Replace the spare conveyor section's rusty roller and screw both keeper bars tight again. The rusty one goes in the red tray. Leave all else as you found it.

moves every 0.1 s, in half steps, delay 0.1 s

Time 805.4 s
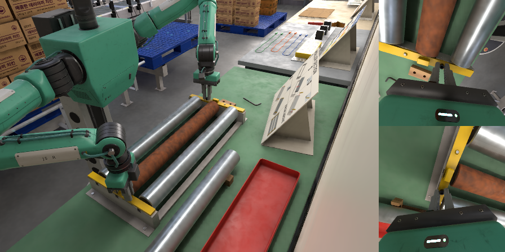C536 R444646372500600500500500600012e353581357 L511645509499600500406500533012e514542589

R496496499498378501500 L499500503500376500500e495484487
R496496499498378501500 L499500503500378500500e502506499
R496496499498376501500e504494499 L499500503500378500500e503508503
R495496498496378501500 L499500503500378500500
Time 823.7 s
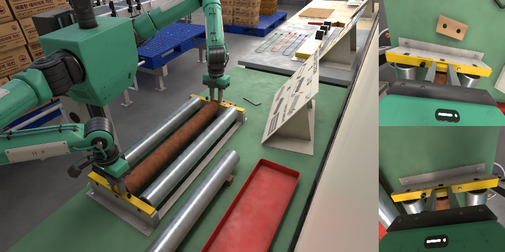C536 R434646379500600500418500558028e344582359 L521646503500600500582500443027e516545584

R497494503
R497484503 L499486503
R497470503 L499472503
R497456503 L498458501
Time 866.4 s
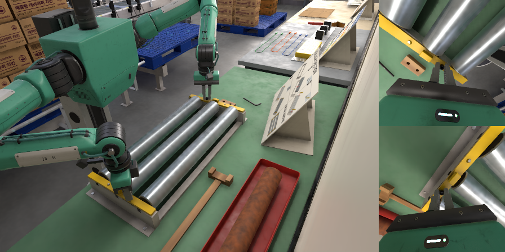C536 R444645372500600501489499599011e353581357 L511645509500600500402500519012e516551593

R498498501500624500500e503496501 L502500506501624497500
R498498501500624500500 L502500506499622498500
R498498501500626500500 L502500506499622498500
R498498501500624500500 L504500505501622497500e498490494
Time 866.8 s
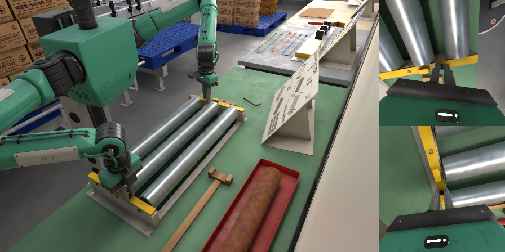C536 R444645372500600501571499571011e353581357 L510645509499600499454500589012e516550593

R499498503500624500500e503496501 L503500503501624497500
R499498503500624500500 L503500503499622498500
R499498503500624500500 L503500503499622498500
R499498503500622500500 L503500503499622498500
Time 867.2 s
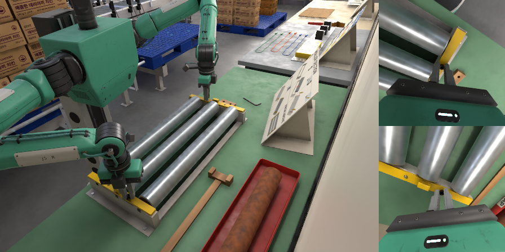C536 R444645372500600500599500488011e353581357 L510646510499600500541500591012e516550593

R499498503500622500500 L503500503499622498500
R499498503500596500500 L503500501499596498500e503512503
R499498503500548500500e503494501 L503500501500548500500
R499498503500514500500 L503500501500514500500
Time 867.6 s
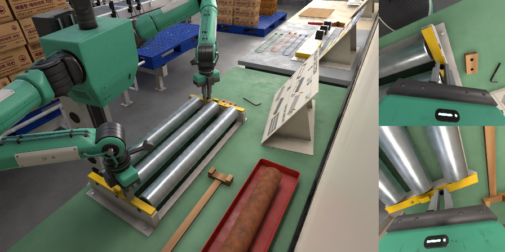C536 R444645372500600500565500424011e353582357 L511646510499600500592500539012e516552594

hold
hold
R499498503500500500515 L503500501499498498514
R499498503500500500509 L503500501499498498508
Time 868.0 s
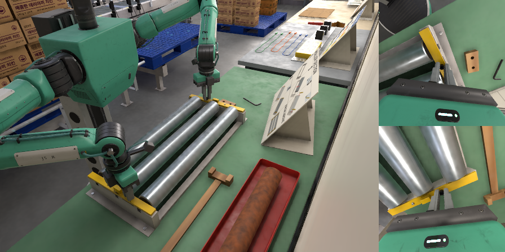C536 R444645372500600500563500422011e353581357 L511646510499600501593501537012e517552594

hold
L499498503
R499496503500472500500 L497496503500472500500
R499496503500426500500 L497498503500426500500
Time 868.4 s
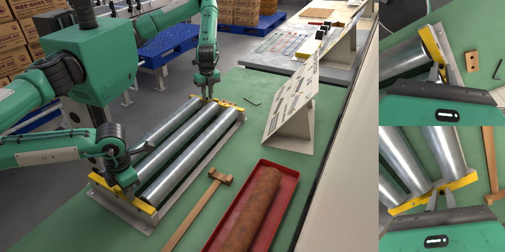C536 R444646372500600500564500423020e353581357 L511646510500600500592500539020e517552594

R498498501500392500500 L498498501500392500500e499490496
R498498501500380500500 L498498501498380501500
R499498503500376500500 L499500503500376500500e498490494
R499498503500376500500 L499500503500376500500
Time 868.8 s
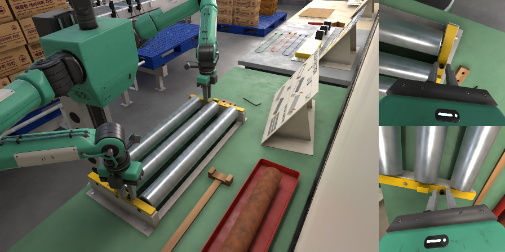C536 R444645372500600501600500490020e352581357 L511646510499600500539500592020e516550593

R499498503500376500500e506494498 L498498501500378500500e499488490
R499498503500378500500 L499498503500378500500
R501496502500378500500 L499498503500376500500
R499498503498376501500 L501498502500376500500e496484489
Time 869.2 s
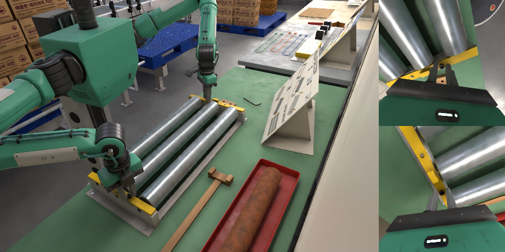C536 R443645372500600501570499571020e352581357 L511646510500600500453500588020e515547592

R499498503498378501500 L499500503500378500500
R499498503500378500500 L499500503500378500500
R499498503500378500500e504496499 L499498503500378500500e495482485
R498498501500376500500 L499498503500376500500
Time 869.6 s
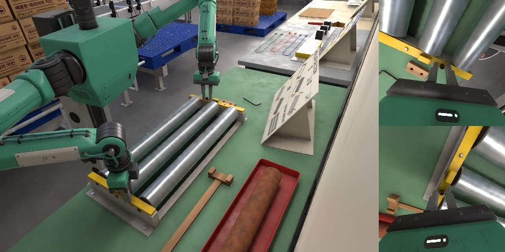C536 R444645372500600501488499599020e353581357 L511646510500600500402500518020e514542589

R499496503500376500500 L499498503500378500500e496488489
R499498503500378500500 L499498503500378500500e503508501
R499498503498378501500 L499500503500376500500
R501496502498378501500e506496498 L499500503500376500500e500496494
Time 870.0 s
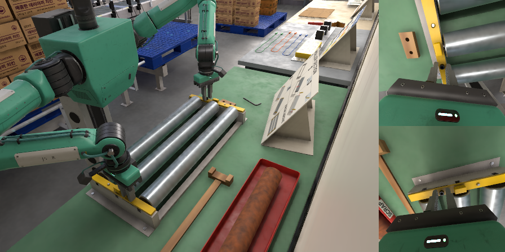C536 R443646372499600500415499553020e353581357 L511646510500600500424500435020e513540588

R499498503500376500500 L499498503500378500500e505510502
R498498501500378500500 L499498503498378501500e505510507
R499498503500378500500 L499500503498378501500
R499496503500378500500 L499498503500378500500e501500496
